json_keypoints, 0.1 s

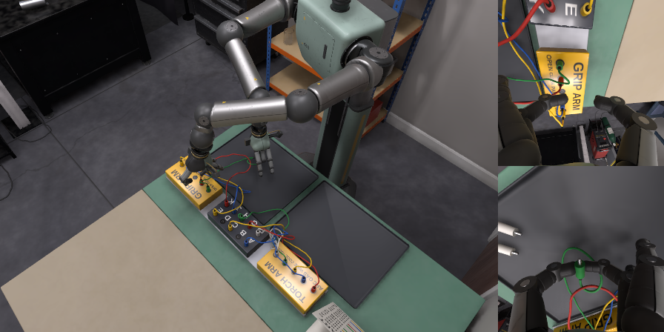R 447 123 43, 2 5 -100, 15 99 5, 6, tips 0 -14 127, 23 87 141, 0 9 130, -23 80 144. L 735 168 153, 20 -8 -98, 95 25 17, 36, tips 0 28 129, 23 -102 129, 0 -26 131, -23 -103 129. Base. Camera 914 938 1271, -27 -52 -81, -88 47 -1
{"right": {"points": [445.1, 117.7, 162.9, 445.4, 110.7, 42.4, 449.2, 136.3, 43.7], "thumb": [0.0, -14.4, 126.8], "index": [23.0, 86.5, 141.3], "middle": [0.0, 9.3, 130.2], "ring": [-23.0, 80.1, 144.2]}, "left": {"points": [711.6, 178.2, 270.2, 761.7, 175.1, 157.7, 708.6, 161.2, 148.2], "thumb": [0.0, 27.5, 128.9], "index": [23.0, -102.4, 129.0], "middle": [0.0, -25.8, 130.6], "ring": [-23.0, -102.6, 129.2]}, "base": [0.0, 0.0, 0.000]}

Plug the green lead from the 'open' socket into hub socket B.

{"right": {"points": [406.0, 111.7, 169.2, 406.3, 107.3, 48.9, 409.3, 127.0, 49.8], "thumb": [0.0, 1.8, 117.4], "index": [23.0, 83.7, 142.3], "middle": [0.0, -18.8, 108.5], "ring": [-23.0, 77.5, 144.9]}, "left": {"points": [711.8, 178.1, 269.3, 761.8, 174.9, 156.8, 708.9, 161.1, 147.4], "thumb": [0.0, 27.4, 129.0], "index": [23.0, -102.5, 128.9], "middle": [0.0, -25.6, 130.5], "ring": [-23.0, -102.6, 129.4]}, "base": [0.1, 0.0, 0.000]}
